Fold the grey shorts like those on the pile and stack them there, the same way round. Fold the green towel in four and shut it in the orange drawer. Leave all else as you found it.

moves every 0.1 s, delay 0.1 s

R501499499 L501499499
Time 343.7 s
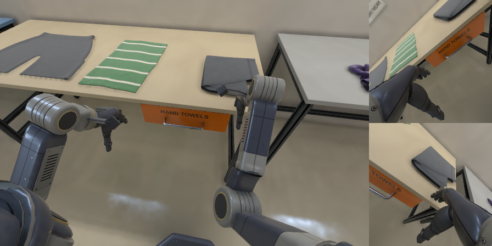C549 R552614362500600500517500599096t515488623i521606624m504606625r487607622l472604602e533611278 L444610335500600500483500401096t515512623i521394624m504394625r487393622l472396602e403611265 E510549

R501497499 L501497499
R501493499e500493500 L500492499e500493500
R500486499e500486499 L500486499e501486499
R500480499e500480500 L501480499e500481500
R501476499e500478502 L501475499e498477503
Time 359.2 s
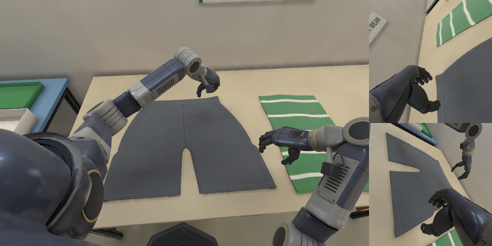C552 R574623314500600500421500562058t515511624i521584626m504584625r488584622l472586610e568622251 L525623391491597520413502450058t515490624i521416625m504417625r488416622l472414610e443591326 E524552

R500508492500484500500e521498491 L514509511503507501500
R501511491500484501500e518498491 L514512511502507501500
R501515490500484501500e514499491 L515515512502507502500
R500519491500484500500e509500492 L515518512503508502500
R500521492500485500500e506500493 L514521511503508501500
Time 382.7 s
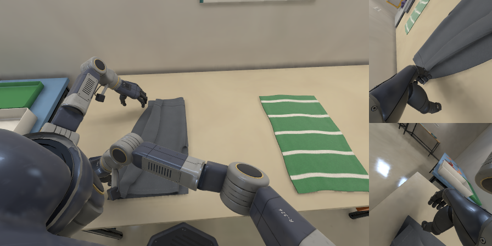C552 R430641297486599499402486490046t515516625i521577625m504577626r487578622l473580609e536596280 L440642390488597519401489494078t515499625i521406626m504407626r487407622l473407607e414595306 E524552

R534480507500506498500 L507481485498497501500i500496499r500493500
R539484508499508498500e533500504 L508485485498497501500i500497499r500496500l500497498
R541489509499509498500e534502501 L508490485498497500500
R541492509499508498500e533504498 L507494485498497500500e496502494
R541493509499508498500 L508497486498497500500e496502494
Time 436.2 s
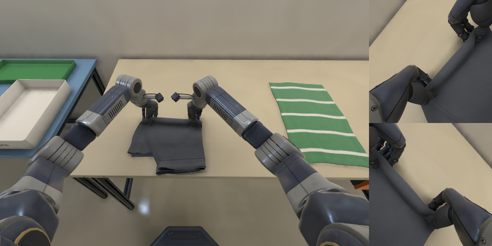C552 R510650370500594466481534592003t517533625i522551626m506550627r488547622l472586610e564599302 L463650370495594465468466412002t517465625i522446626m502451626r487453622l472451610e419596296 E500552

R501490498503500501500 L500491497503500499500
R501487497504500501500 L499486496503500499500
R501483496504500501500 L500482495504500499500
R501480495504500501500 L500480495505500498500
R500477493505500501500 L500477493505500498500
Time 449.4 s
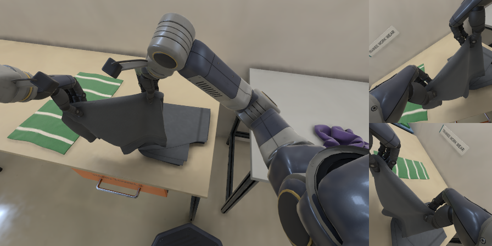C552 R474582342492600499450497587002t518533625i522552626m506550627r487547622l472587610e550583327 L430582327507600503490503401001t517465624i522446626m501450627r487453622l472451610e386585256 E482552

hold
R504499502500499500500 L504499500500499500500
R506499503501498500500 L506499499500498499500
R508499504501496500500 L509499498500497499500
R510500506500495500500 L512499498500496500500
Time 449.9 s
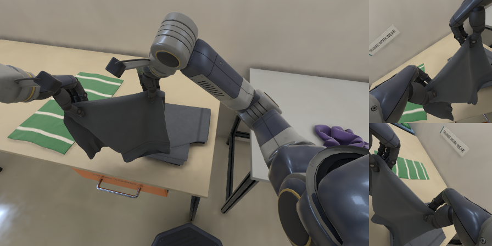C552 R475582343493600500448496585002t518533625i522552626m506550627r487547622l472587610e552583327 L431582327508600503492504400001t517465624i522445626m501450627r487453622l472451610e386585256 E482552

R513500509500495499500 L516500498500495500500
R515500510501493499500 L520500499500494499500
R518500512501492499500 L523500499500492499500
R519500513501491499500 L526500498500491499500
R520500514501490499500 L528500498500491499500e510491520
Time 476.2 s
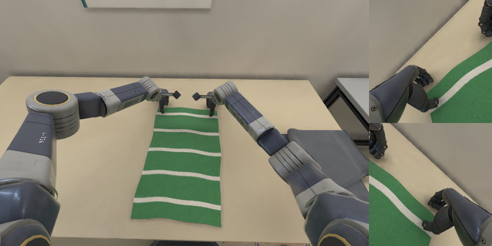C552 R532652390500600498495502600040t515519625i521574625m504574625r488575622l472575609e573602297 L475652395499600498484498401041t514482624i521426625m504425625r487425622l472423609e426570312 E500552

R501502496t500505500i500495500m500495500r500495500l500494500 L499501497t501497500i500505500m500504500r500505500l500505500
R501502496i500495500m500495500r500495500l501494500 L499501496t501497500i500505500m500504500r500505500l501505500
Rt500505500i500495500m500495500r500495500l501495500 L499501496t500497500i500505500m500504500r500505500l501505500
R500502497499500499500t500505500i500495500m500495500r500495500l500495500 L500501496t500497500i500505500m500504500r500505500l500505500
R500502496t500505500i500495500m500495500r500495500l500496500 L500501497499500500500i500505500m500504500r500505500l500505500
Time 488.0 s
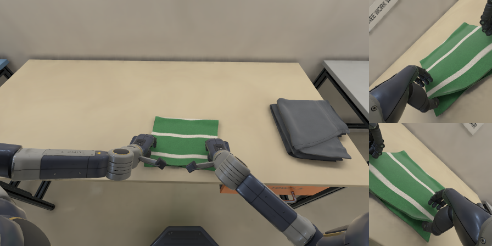C552 R526649326500599512495488599047t515516624i521578625m504577625r488578622l472580609e586623245 L467649330502599511485512402046t515484625i521423625m504423625r487422622l472420609e390571285 E500552

R502499502492500499500e475510502 L500499502491501502500
R502500501492500499500 L500499501491500501500
R502501500492500500500 L500500501493500501500
R502501500493500500500e489503508 L500500501494500501500
R501500500495500500500 L501499501495500501500
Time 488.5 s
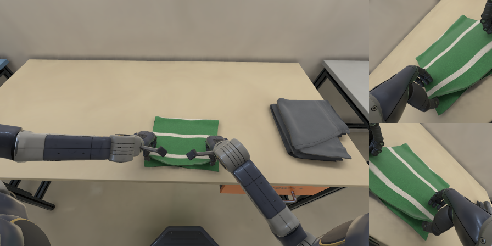C552 R526649327500600497495503600047t515516624i521578625m504577625r488578621l472580609e575627247 L467649331500600497484496401046t515484625i521422625m504423625r487422622l472420609e393563291 E500552

R501500500497500500500 L500499501497500501500
R501500498498500500500 L500500498498500500500
R500501495 L500501495498500500500
R499501492498500499500 L499501491498500501500
R499500489497500499500 L499501489497500501500e500496501
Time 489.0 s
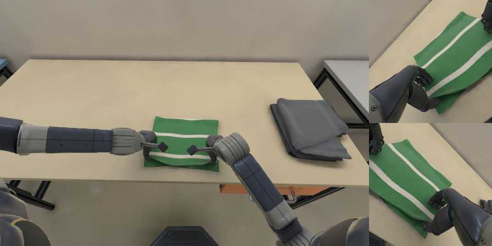C552 R527649326500599489495511599047t515516624i521578625m504577625r488578621l472580609e573627250 L467649330498599489484489402046t515484625i521422625m504423625r487422622l472420609e394560293 E500552

R499500487 L499500487e499498499
R500501484499500500500i500499500 L499500484499500500500i500501500e497499497
R500500483 L499500483
R499499484499500500500 L499500484499500500500
R499500484 L499500484
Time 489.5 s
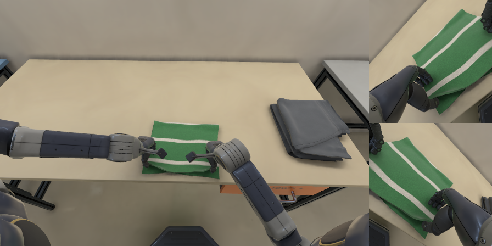C552 R526649319501599486495514599047t515516624i521578625m504577625r488578621l472580609e571628244 L466649323498599486484486402046t515484625i521423625m504423625r487422622l472420609e393560292 E500552

R499500484 L499500484
R500500483 L500500484
R499500483 L499500483
R499500483 L499499483e498501497
R499499484 L499499484
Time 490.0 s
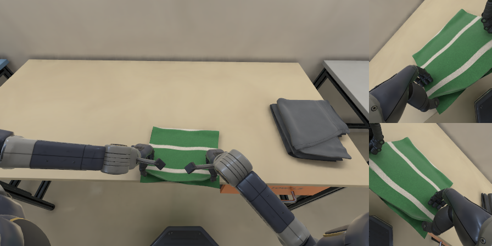C552 R525649310501599485495515599046t515516624i521577625m504577625r488578621l472580609e580625243 L465649315498599485484485402046t515484625i521423625m504423625r487422622l472420609e390562288 E500552

R500496485501500500500 L499497485501500500500
R499493487502500501500 L499493487502500500500
R499490489502500500500 L499489489502500500500
R500487491502500500500 L500487492502500500500
R500487494 L500487494502500500500
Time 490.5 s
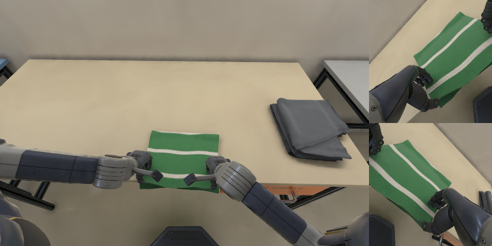C552 R525646303501599488495512599046t515516624i521577625m504577625r488578621l472580609e587622244 L465646307498599487484487402046t515484625i521423625m504423625r487422622l472420609e388563286 E500552

R500489496501500500500e494502497 L500489496
R500492497 L500492497501500500500
R500494498 L500494498
hold
R501499499 L500499499
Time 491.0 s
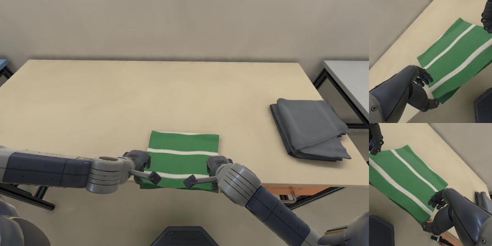C552 R525641301501599489495511599046t515516624i521577625m504577625r488578621l472580609e585623243 L465641306498599490484490402046t515484625i521423625m504423625r487422622l472420609e387561284 E500552

hold
hold
R500500499501500500500
hold
Le495518488
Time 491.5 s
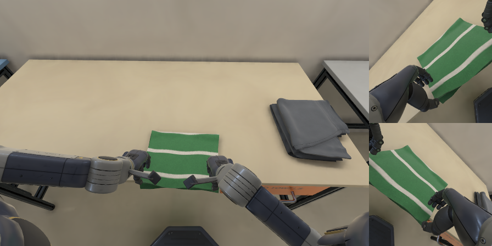C552 R525641301501599490495510599046t515516624i521577625m504577625r488578621l472580609e586623243 L464641306498599490484490402046t515484625i521423625m504423625r487422622l472420609e387560284 E500552

Le490536475
Le492539472
R500499499 Le496537473
Le500538472
Le503539471
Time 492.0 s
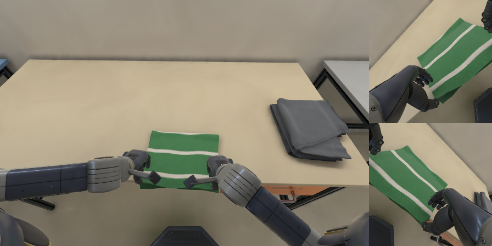C552 R525641301501599490495510599046t515516624i521577625m504577625r488578621l472580609e586623244 L465641306498599490484490402046t515484625i521423625m504423625r487422622l472420609e384576273 E500552

Le507538470
Le510536470
Le514535471
Le517534472
Le520532472
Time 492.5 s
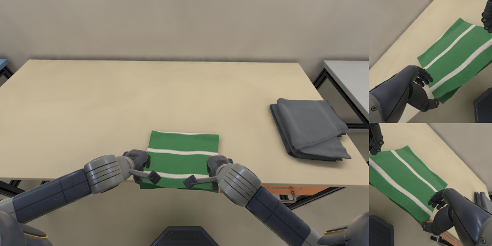C552 R525641301501599490495510599046t515516624i521577625m504577625r488578621l472580609e586623244 L465641306499599490484490402046t515484625i521423625m504423625r487422622l472420609e388597256 E500552

R501499500t500499500i500502500m500502500r500502500l500502500 Lt500502500i500498500m500498500r500498500l500498500e520527475
R501498504500498500500 L501498499501502500500
R502497508501495501500i500502500 L502498499501505500500i500498500
R503496514502492501500t500499500 L503497500500508500500e495497501
R505495519502490500500 L504496500501511500500
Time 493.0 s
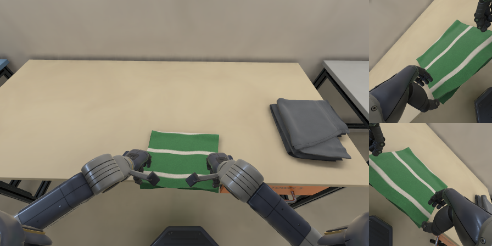C552 R525640304501600491489509599049t515515624i521579625m504579625r488580621l472581609e585623243 L465640306498600490479490403050t514486625i521421625m504421625r487420622l472418609e394607247 E500552

R506494522502488501500 L507495500501513499500
R506494524503486501500 L510495500501515499500
R506495525503485501500 L512495500501516499500
R506496524503485501500 L513496500501515499500
R506497522503485501500 L514497500502515499500
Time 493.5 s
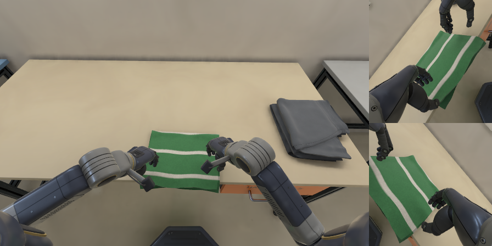C552 R528637318501600495464505593050t515514624i521579625m504579625r488580621l472581609e583624246 L470638306497600493453492412050t514486625i521421625m504421625r487420622l472418609e391603251 E500552

R506497521503486501500 L515497499502516499500
R505497519504486501500 L516497499501516500500
R504498518503485502500 L517499499501515500500
R504500516502485502500 L519500499501515499500
R504501515502486502500 L520499500500516500500
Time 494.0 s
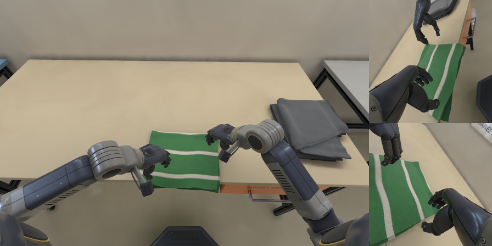C552 R531636330500600500439500579050t515514624i521579625m504579625r488580621l472581609e591619254 L479637307496600496429494430050t514486625i521421625m504421625r487420622l472418609e391600259 E500552

R504502514502486502500 L523499500500516500500
R504502514502485502500 L526500499500515500500
R504503513502485502500 L528501499500515500500
R503503512502486502500 L529501499500516500500
R503503511502486502500 L530500499500516500500
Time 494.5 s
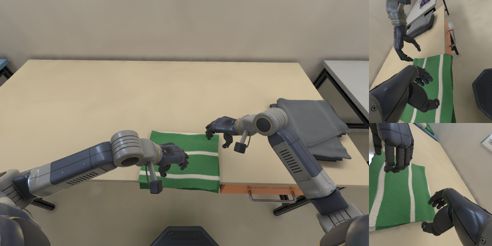C552 R533638338496600503419495559050t515514624i521579625m504579625r488580621l472581609e597613261 L493637307494600497411494455050t514486625i521421625m504421625r487420622l472418609e397598275 E500552

R502504510502485502500 L530500499500515500500
R502504507501485502500 L529501499500515500500
R502504505501486502500 L529502500500515500500
R502505504501489502500 L532504500500513500500e528494526
R502507503501491501500 L534506500500511500500e531495524
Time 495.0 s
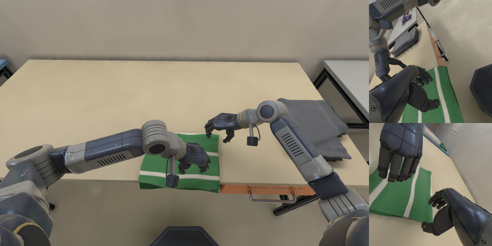C552 R534640343491600503407490535050t515514624i521579625m504579625r488580621l472581609e598609268 L509638307493600498402492483050t514486625i521421625m504421625r487420622l472418609e410596291 E500552

R502508502501491501500 L535509500500510500500e533498520
R502508501501491502500 L533511500501509500500
R501507501501493501500 L528511500501508500500
R500506500500494501500 L524509500500507500500
R500504499500495501500 L517507500500505500500
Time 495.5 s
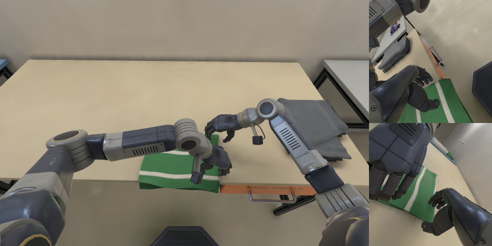C552 R534645344488599503403488520050t515514624i521579625m504579625r488580621l472581609e597608271 L527644308491600500400491501050t514486625i521421625m504421625r487420622l472418609e427595302 E500552

R500503499500497500500 L510505500500503500500
L504502500
hold
L499499499501500499500
hold
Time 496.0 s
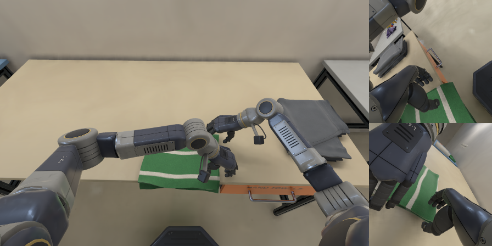C552 R535646344487599502402487516050t515514624i521579625m504579625r488580621l472581609e597608272 L531646308491600500401491505050t514486625i521421625m504421625r487420622l472418609e433595303 E500552

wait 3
L499500499
L498500499
hold
hold
R500500499 L500500499
R500504499 L500504499
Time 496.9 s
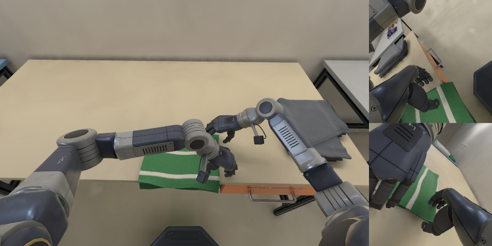C552 R535646344487599502402487516050t515514624i521579625m504579625r488580621l472581609e597608272 L531646308491600501400491505050t514486625i521421625m504421625r487420622l472418609e433595303 E500552

R499509499 L499509499
R499510499e499501500 L499510499
R499509499 L499509499
R500507499 L499507499
R499505499 L499505499
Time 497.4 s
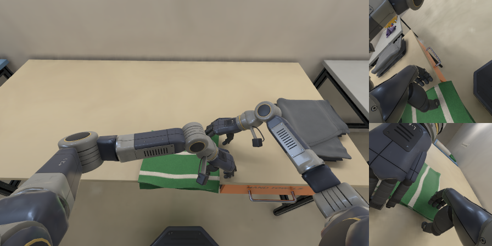C552 R535650344487599502402487516050t515514624i521579625m504579625r488580621l472581609e596609271 L531650308491600501401491505050t514486625i521421625m504421625r487420622l472418609e433597302 E500552

R499502499 L499503499
R499502499
Lt501500499
Rt501500500
Rt501504500i500496500m500496500r500496500l500495500 Lt501495500i500504500m500504500r500504500l500504500
R498502499500500501500t500505500i500495500m500495500r500495500l500494500 L498501500500500501500i500505500m500505500r500505500l500505500
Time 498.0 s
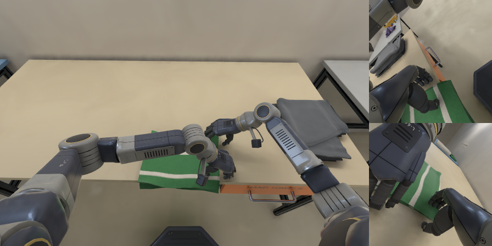C552 R535651344488599502402488516050t515514624i521579625m504579625r488580621l472581609e596609272 L531652308492600501400491505050t514486624i521421625m504421625r487420622l472418609e433598302 E500552

R497501499501500502500i500495500m500495500r500495500l500494500 L497501500m500505500r500505500l500505500
R496501500501500502500t500505500i500495500m500495500r500495500l501494500 L496501500500500502500t500495500i500505500m500505500r500505500l500505500
R496501500500500502500t500504500i500495500m500495500r500495500l501494500 L496501500i500505500m500505500r500505500l500505500
R496501500500500503500t500504500i500495500m500495500r500495500l500495500 L496501500500500502500t500496500i500505500m500505500r500505500l501505500e499495503
R496501499500500503500t500504500i500494500m500495500r500495500l500495500 L495501499t500496500i500505500m500505500r500505500l501505500
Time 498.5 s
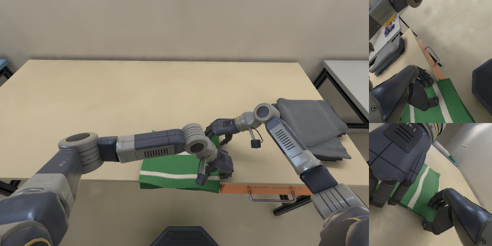C552 R533651345485599503402485516037t515519624i521571626m504571625r488572621l473571609e596610272 L530652308489599500401489505036t515480624i521428625m504429625r487429622l472427609e433597302 E500552

R497502499501500503500t500505500i500494500m500495500r500495500l500495500 L496501499500500502500t500496500i500505500m500505500r500505500l500505500
R497502500501500503500i500494500m500495500r500495500l500495500 L496501499500500503500t500496500i500505500m500505500r500505500l500505500
R496502500500500504500t500505500i500494500m500495500r500495500l500495500 L496501500t500495500i500505500m500505500r500505500l500505500
R496502499500500504500t500505500i500494500m500495500r500495500l500495500 L496501500501501503500t500495500i500505500m500505500r500505500l500505500
R496502499501500504500t500505500i500494500m500495500r500495500l500495500 L495501499501500504500t500495500i500505500m500505500r500505500l500505500
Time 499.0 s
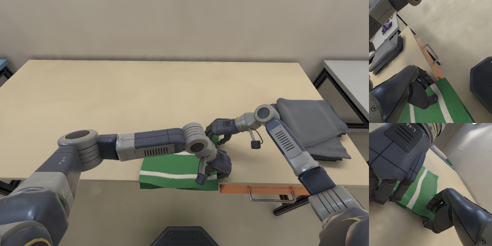C552 R532651345479598504404479516024t515524624i521562626m504564625r488565622l472563609e594611271 L528652309486599500401486505022t515473624i521435625m504437625r487436622l472435609e433596303 E500552

R496502499501500506500t500505500i500494500m500495500r500495500l500495500 L496501499500500504500t500495500i500505500m500505500r500505500l500505500
R497502499501500506500t500505500i500493500m500495500r500495500l500495500 L496501499500500505500t500495500i500505500m500505500r500505500l500505500
R497502499501500506500t500505500i500493499m500495500r500495500l500495500 L496501500500500506500t500495500i500505500m500505500r500506500l500505500
R496502500t500505500i500492499m500495500r500495500l500495500 L497501500500500507500t500495500i500505500m500505500r500506500l500505500
R496502500t500505500i500493499m500494500r500495500l500495500 L497501499501500507500t500494500i500505500m500506500r500506500l500505500
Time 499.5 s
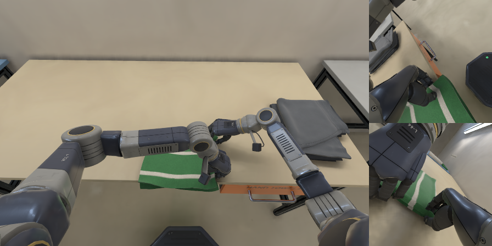C552 R530651345470595506406469515010t515530624i521554626m504556626r488557622l472555609e592613269 L526652309477597501403477505008t515467625i521443626m504444626r487444622l472443609e435593305 E500552

Rt500504500i500493498m500494500r500495500l501495500 L497501499501500506500t500493500i500506500m500506500r501506499l500505500
R498502499t500502499i500497499m500494499r500494500l501496500 L497501499500500504500t501497499i500506499m500507499r501507499l500505500
Rt500505499i499497499m500497499r500493500 Li500507499m500507499l501504500
Rt501517495i498491496m500496497 Lt501486497m500504498
Rt502528491i498484494m501493496 Lt502473492i499511496m501506496
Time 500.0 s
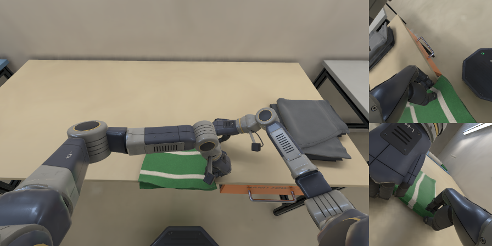C552 R529651345470595506406469515007t515530625i521552626m504552626r487549622l473549609e592613269 L525652309470595502405470505005t515469626i521448626m504450627r487451622l472450609e439591307 E500552

Rt504535485i498481491m501491494 Lt504462485i498515493m501508494l500501500
Rm501491495r500499499 Lt505461482i498518491m501511494
Rt504534485i497481491m500490495
Lt506463483
hold
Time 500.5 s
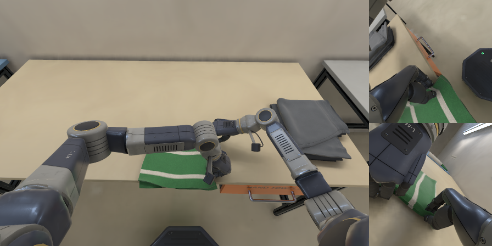C552 R529651345470595506406469515004t515533625i522551626m504552626r487548622l473549609e592613269 L525652309470595502405470505001t514464625i521447626m504449627r487451622l472451609e439591307 E500552

R499501500500500500500t504534485
Rm502490495
hold
R500500499 L499499499
R499498499m501489495 L498497499
R498494499500500499500 L497493498500500499500
R496489500500500498500 L495489499500500498500
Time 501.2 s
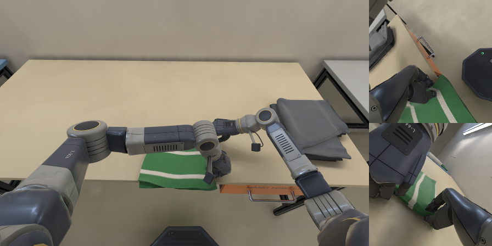C552 R529650345469595505406469515003t516533625i522551626m504552626r487548622l473549609e592613268 L525651309470595502405469505001t514464625i521447626m504448627r487451622l472451609e439591307 E500552

R493485500500500497500e506492509 L493486499500500498500
R490482500500500497500 L490484499500500497500
R488481500499500497500 L488482500500500497500
R487482501499500496500 L486482500500500496500e481495498
R485483501500500496500 L485484500500500495500e478497495
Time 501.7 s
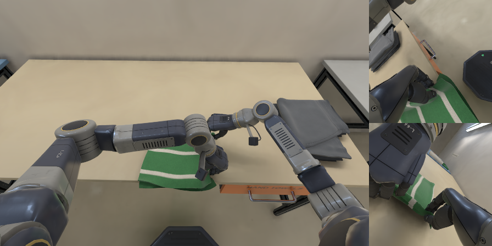C552 R525642345474596504405474515003t516532625i522550626m505551626r487547622l473549609e594610272 L521643309474597502404474505001t514464625i521447626m504448627r487451622l472451609e432590306 E500552

R483485501500500496500 L483486500499500495500e477500492
R483486501500500495500t503535485i497481491 L482486500499500495500e476500491
R482487501499500495500 L481487500500500495500
R481488501499500496500 L481489501500500495500
R480490501500500495500 L480490501499499494500
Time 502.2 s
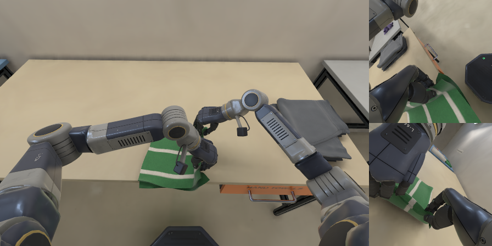C552 R517634346483598503403482516003t516532625i522550626m505551626r487547622l473549609e594604281 L513636310484599501401484505001t514464625i521447626m504448627r487450623l472451609e419589302 E500552

R480491501500500494500 L479491500499499494500
R479491501499500494500 L479492500500500494500
R479492501499500495500e490484522 L479493501500500494500
R479495501499500495500i497481491 L478495501499500493500
R479499501499500494500 L478498501499500493500
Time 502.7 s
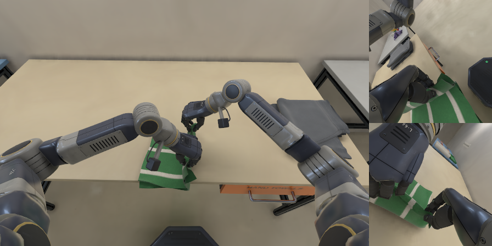C552 R506629347493600502402493516003t516532625i522550625m505551626r487547622l473549609e589597292 L502631311496600501400496505001t514463625i521447626m504448627r487450623l472451609e406592291 E500552

R478501501500500494500 L478502501500500494500e482506475
R480503502500500494500 L479504500500500495500
R483504501499500495500i498481491 L482505500499500496500
R487505501500500496500 L486505500499500497500
R492504501500500497500 L491504500500500497500
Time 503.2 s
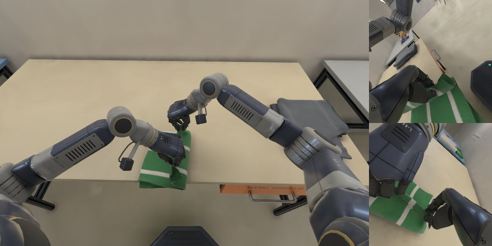C552 R496630348503600500401503516003t515532625i521549625m505550625r487547622l473549609e580592302 L492631311507600500400507505001t514463625i521447626m504448627r487450623l472451609e397596276 E500552

R495502500 L495503499
Rm500490495
hold
R501500499t504536484 L500500499
Rt504537484
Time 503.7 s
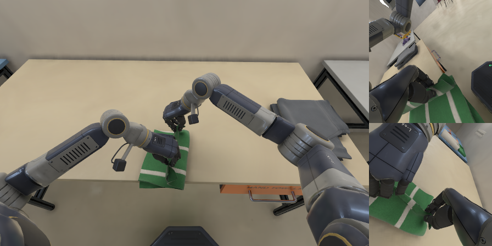C552 R492632348507600499401507516003t515531625i521549625m504550625r487547622l473549609e577591303 L488633312511599500401511505001t514463625i521447626m504448627r487450623l472451609e395598272 E500552

hold
R499500499500500499500 L498500499500500499500
R497502500500500498500 L496502499500500498500
R493504500500500496500 L492504499500499496500
R489506500499500495500 L489506499499499494500
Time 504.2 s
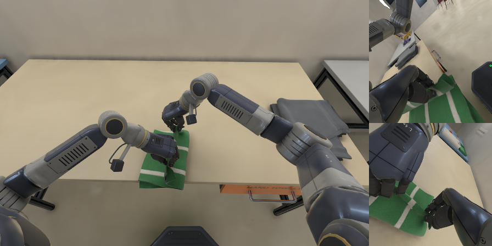C552 R491633348509600499402509516003t515532625i521549625m503550625r487547622l473549609e576591304 L487634312513599500401513505001t514463625i521447626m504448627r487450623l472451609e395599271 E500552

R486508500499500494500 L486508500499500493500
R485509501499500493500 L485509500500500492500
R486509501499500492500 L485510500500500492500i498520491
R486509500499500492500 L485511499499500492500e501507480
R487510500500500492500 L486511499499500491500
